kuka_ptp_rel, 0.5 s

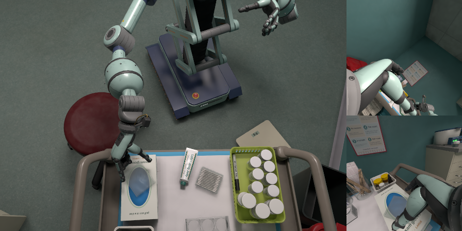R joints 67 51 -40 60 -148 63 -91, 741 -586 921, 62 17 -76, 27 -96 0, 64, tips 15 -8 124, 15 98 126, 6 44 69, -10 41 61. L joints 37 21 -37 143 11 -56 115, 443 -36 1087, 20 -98 5, -96 -21 -20, 96, tips 15 12 123, 21 -106 124, 4 -106 125, -13 -107 122. Torso joints 263. Camera 936 -530 1776, -35 14 -93, 37 93 0

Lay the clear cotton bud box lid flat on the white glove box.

R: PTP_REL {A1 0.10, A2 5.72, A3 1.09, A4 13.51, A5 2.48, A6 9.83, A7 3.52}
R: GRIP(70.0)
R: SET_thumb({thumb_x -0.3, thumb_y -4.6, thumb_z -1.3})
R: SET_index({index_x 0.1, index_y 3.7, index_z -1.6})
R: SET_middle({middle_x 0.0, middle_y -0.6, middle_z 2.6})
R: SET_ring({ring_x 0.1, ring_y -0.4, ring_z 2.5})
L: PTP_REL {A1 0.01, A2 0.00, A3 0.00, A4 -0.12, A5 0.04, A6 0.09, A7 -0.01}
